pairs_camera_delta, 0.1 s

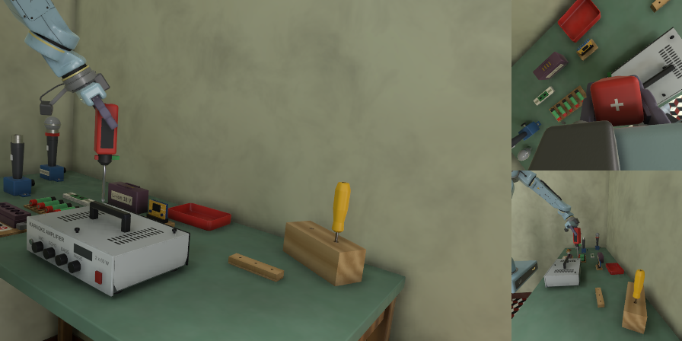R -326 -110 919, 43 80 42, 47 20 -86, 41. Base. Camera 352, 10 -98 -18

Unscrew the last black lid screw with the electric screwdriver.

position x=+0 y=+5 z=+0 rotation rx=-0.1 ry=+0.0 rz=-0.1 grip=-9 | base forward=+0 left=+0 turn_left=+0.0
